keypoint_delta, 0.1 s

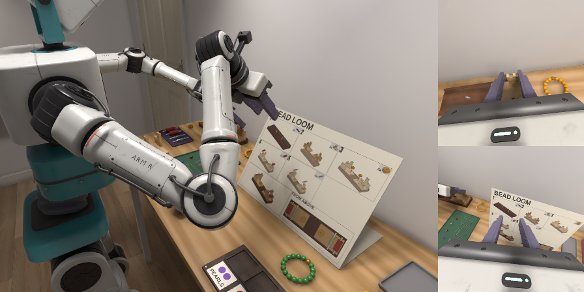R 122 271 697, 52 71 48, 68 0 -73, 46. L 82 495 1144, 59 72 37, 54 -1 -84, 38. Camera 586, -1 47 88, 100 2 0

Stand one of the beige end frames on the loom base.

R500500500 L500500500502500496497500504
